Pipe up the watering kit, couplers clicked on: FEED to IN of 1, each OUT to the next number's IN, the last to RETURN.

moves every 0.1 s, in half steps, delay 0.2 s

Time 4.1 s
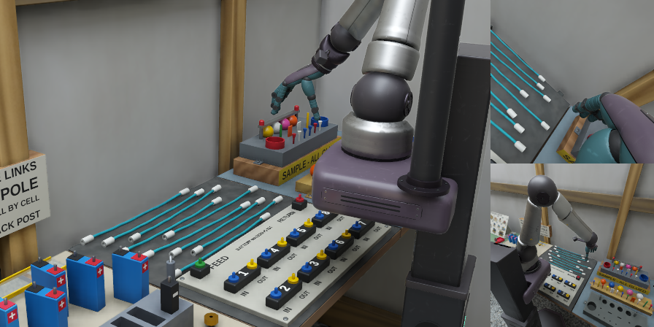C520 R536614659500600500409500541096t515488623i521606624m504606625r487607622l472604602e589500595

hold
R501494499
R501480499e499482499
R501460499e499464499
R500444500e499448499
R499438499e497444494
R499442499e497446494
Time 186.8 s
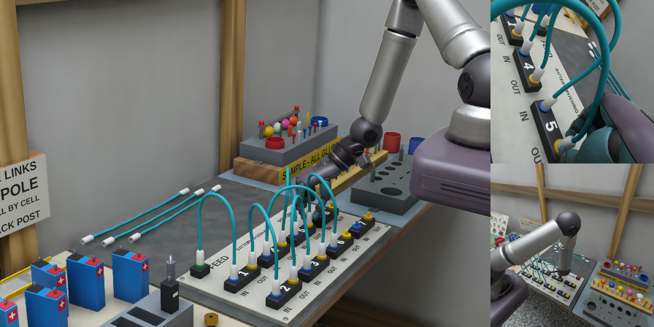C520 R543661606494600499401494488003t517534624i516560626m507545563r490543555l478542551e596526616

R501494498502500501500t500505499i501495499
R500488503506502505500t500502500i500498500r500499500l500501500
R500480510514504508500t500499500i500501500m500500499r500500499l500501499
R500464527525508514500t500497500i500503500
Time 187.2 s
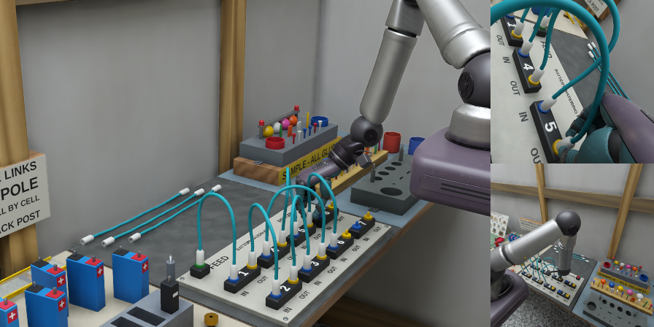C520 R543660606494600500401494488004t517533624i516560626m507545563r490543556l478541551e596526616

R498454546533510520500t500496499i500505499
R493454570539514522500t499497500i499504500m500500502r500499501l500499501
R486464585540514523500t499498500i499503500m500497504r500497503l501498503
R472480594539516522500m500499508r500498506l501498506
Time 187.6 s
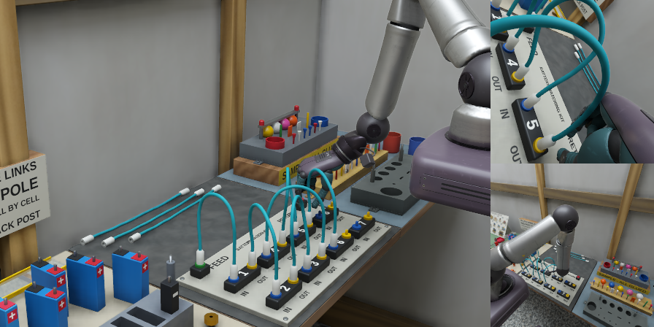C520 R542654611485598514401487492010t517529624i516564625m507545562r490543556l478542550e595522614

R462494594539518522500t499500500r500499504l501499503
R448504589539520522500m499501505l501498503
R441508586539522522500m499499503r500500502l501498503e457562518
R433512580537524520500t499500500m500500502e451570516
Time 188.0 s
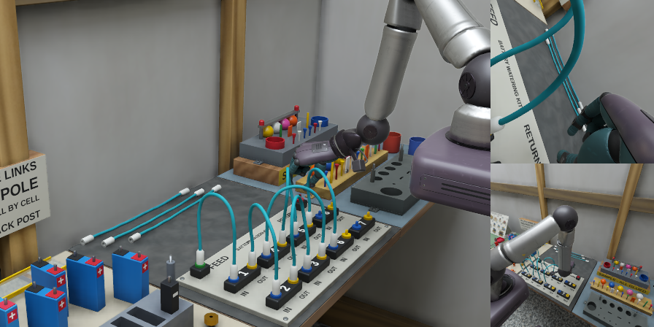C520 R537650628476589538403475497011t516528624i515566625m507543570r490541561l478540555e593523614

R428514576536528519500m500500502r500500502e450574513
R422516571534532515500r500500502l500501501
R417516570532534511500m500501502r500500502
R412516567526538505500r500500502l500501501
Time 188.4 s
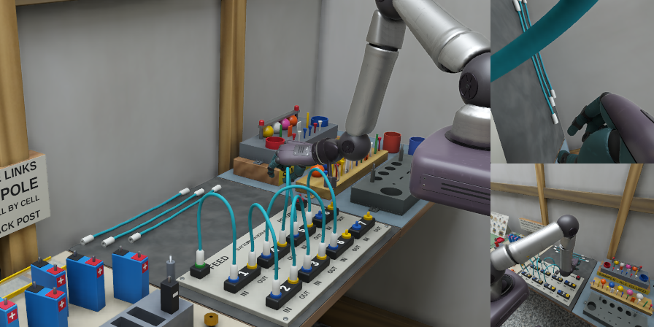C520 R525652644473576560407464504011t515528624i515566625m506543573r490541563l479538558e585534616

R411516566521540498500
R405514564514542488500r500500501e419548464
R403514562507540480500e421542458
R398514559499536472500e422538451
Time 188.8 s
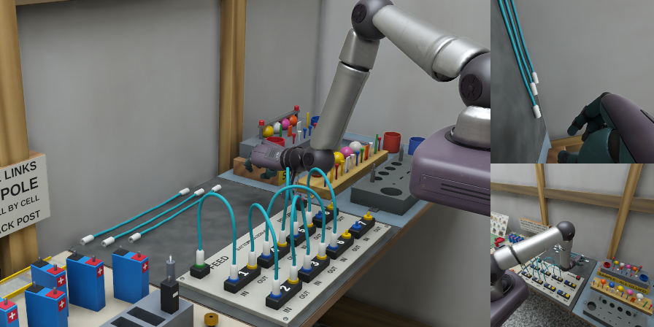C520 R509655658490564576410461521012t515528624i515566625m507544574r490541566l479539559e569547613

R399518554494532468500e421546446
R398526549490528463500e425566444
R403536540486522462500
R424546525485518464500
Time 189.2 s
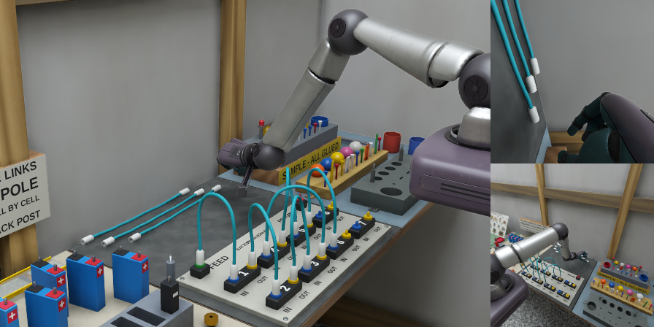C520 R495658668515564575411475538012t515528624i515566625m507544574r490541566l479539559e559553607

R450548510486512469500
R477534500492506481500
R493516500
R500502500500500497500
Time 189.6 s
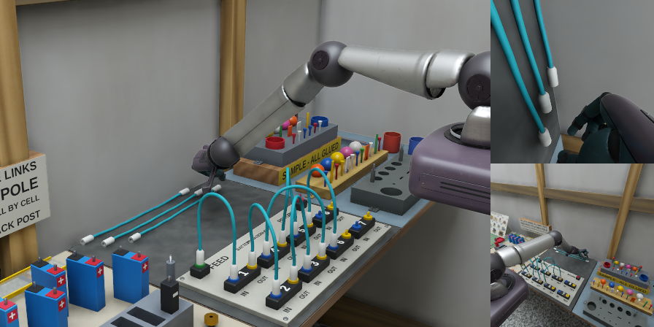C520 R483665672537564568413498549012t515528624i515566625m507544574r490541566l479539559e550569598

hold
hold
hold
R503498500
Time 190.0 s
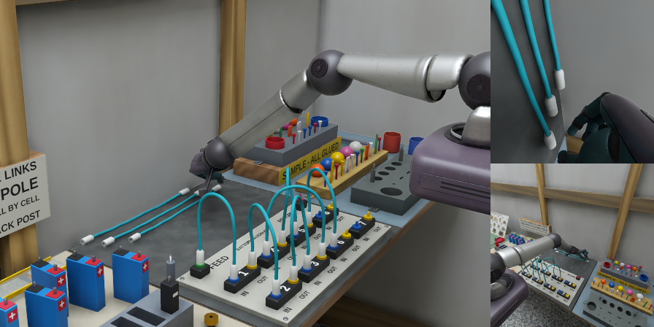C520 R483666672538564567413500550012t515528624i515566625m507544574r490541566l479539559e549573597

hold
R504498501
R506498502
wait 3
R502508501498502503500
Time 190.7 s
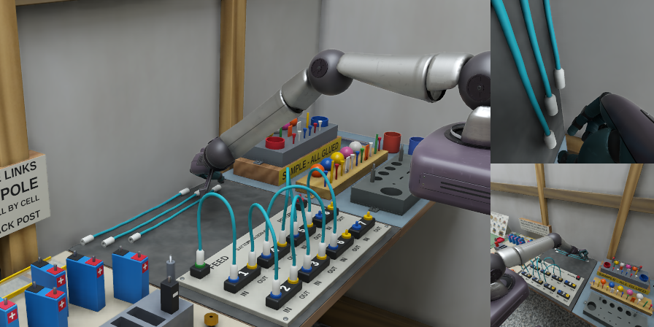C520 R483666672538564567413500549012t515528624i515566625m507544574r490541566l479539559e549573597

R501520506494504505500
R502530504
R502532504
R503530500
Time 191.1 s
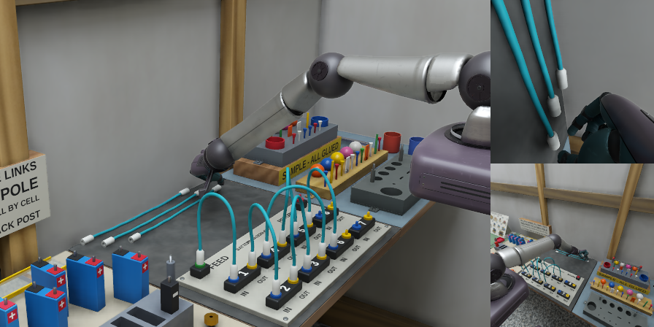C520 R483669673538566565414500551012t515528624i515566625m507544574r490541566l479539559e550576597

R501522498
R501512498
hold
hold
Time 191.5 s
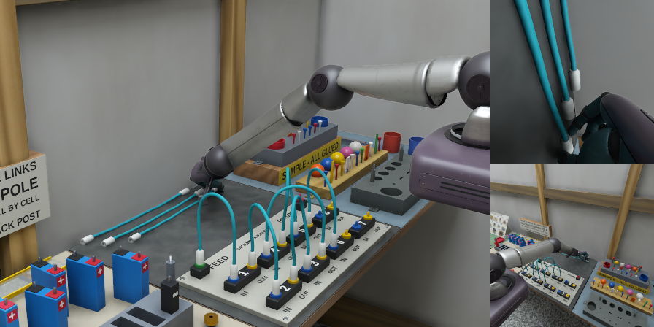C520 R483674673538566564414500551012t515528624i515566625m507544574r490541566l479539559e550581596

Rt501500500
hold
Rt501505500i501495500
R504502498
R504502498499500502500t501506500i501494500
R506490499495500506500t501505500i501493500
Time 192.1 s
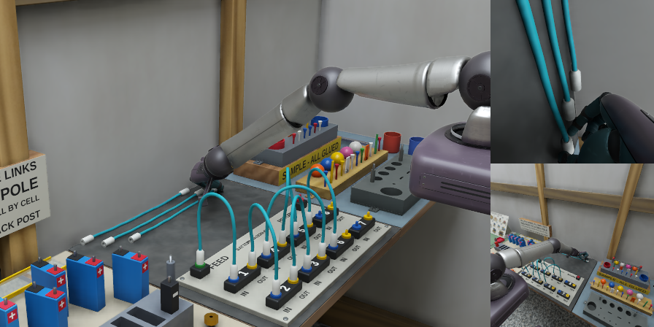C520 R483674673538566565414500551011t514528625i515565626m507544574r490541566l479539559e550582595

R507474500490500513500t501505500i501493500
R515444504487498518500t500502499i500496499
R524414508486498522500t500507497i501493497m500500499
R540392510484498521500t501513496i502488496m500500497r500500497l500500498
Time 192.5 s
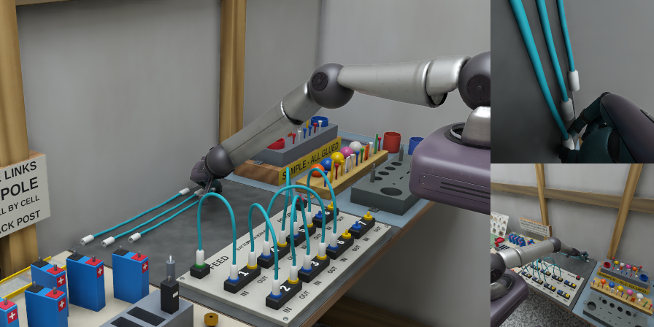C520 R483673673536569563414498551004t515533625i516561627m506544574r490541566l479539559e550579597

R553384512484498521500t502516495i503485495l501500497
R565380514483498520500m500500497r500500497
R572382517483498520500i502484494m500500497r500500497l501501498e588372536
R577384518481498518500m500500497r500500497l500500498e598382529
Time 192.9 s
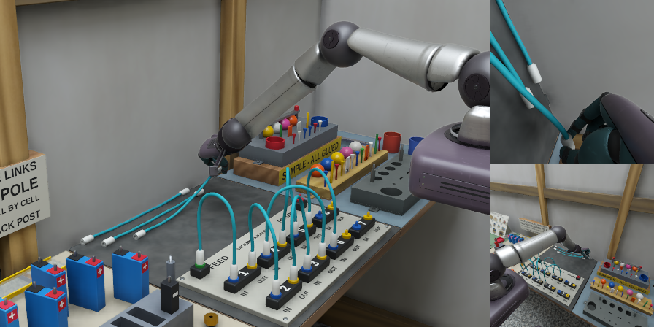C520 R489655675525579557414491550002t515535624i516560626m507544572r490540563l479539557e560549607

R583388520481498518500m500500497r500500497l500500498e604392521
R587390518480496517500i503485495m500500497r500500497l500500498e604396511
R591394518481496516500e602402501
R594398515481496516500m500500497r500501498l500501498
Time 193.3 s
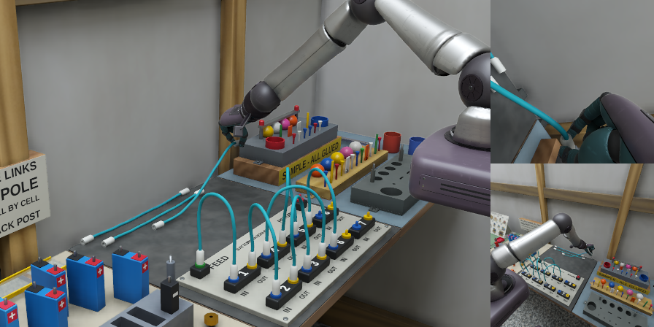C520 R500638677516586549414487550002t515534624i516560626m507544568r490540560l479540555e574534611

R597404510481496516500
R603410502478496516500m500500497r499501498l500501498
R609422492478496516500
R613448472478496513500
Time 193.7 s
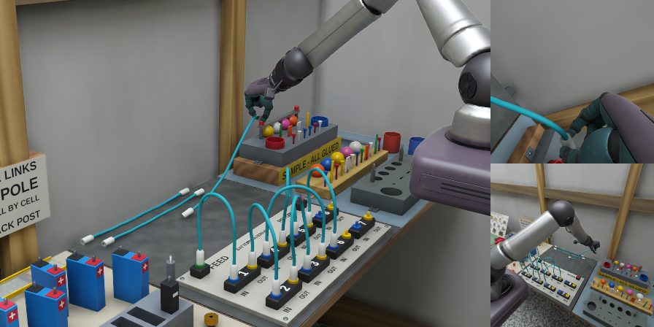C520 R517618680505592538414484549002t515534624i517560626m507544565r490541557l479541552e595514609

R614478451478496513500m500501499r500502499l500501499
R606510432476496512500
R597532420478494513500
R586546412476494512500
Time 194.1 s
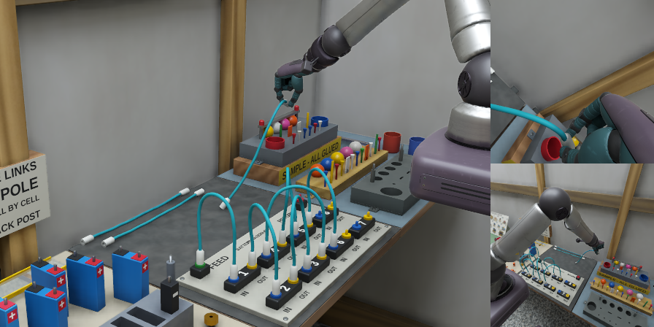C520 R534610676497596528415483549003t515534624i517560626m507544563r490542556l478541551e609506605

R581552408476494512500
R575556406477496510500
R571560406477496510500
R568562403477496510500
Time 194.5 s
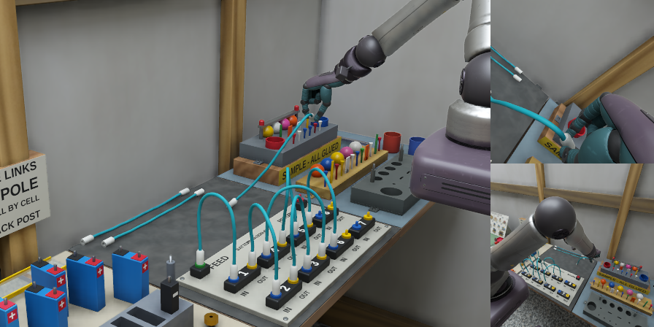C520 R549617662489598514414484549003t515534624i517560626m507545563r490543556l478542550e632510606

R565562404476496509500e580544490
R562562401476496509500
R557564400474496508500
R550564397475496506500
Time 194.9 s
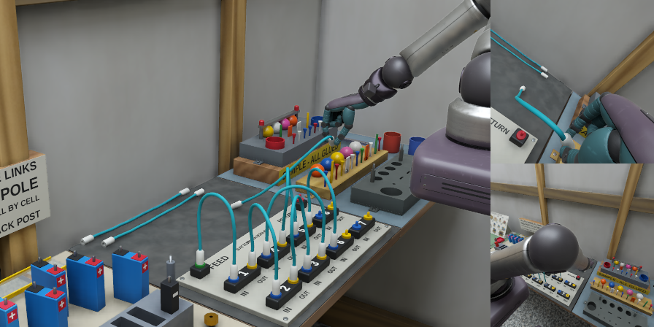C520 R561628645483599500414485549003t515534624i517560626m507545563r490543556l478542550e651519606

R542564394475496506500
R530564390475496506500t503515495
R517562388475498506500
R496558385474498505500
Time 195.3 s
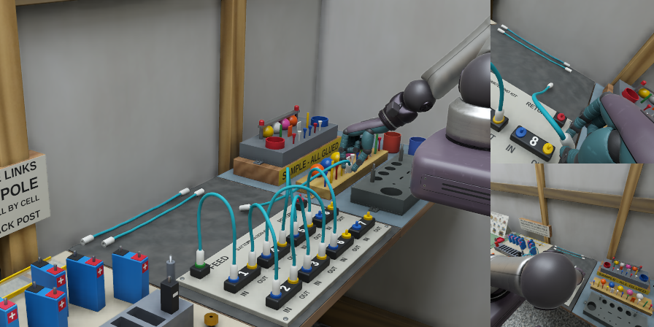C520 R571640625478596484414489549003t515535624i517560626m507545563r490543556l478542550e664531603

R481554386474498505500
R470548397475498504500
R465542414475498504500
R467532438475498504500
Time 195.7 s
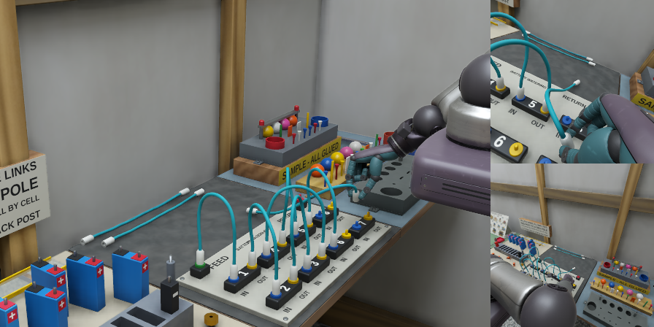C520 R571649607476592471413493550003t516535624i517560626m507545563r490543556l478542550e670542604

R475524456475498504500
R487514478
hold
hold
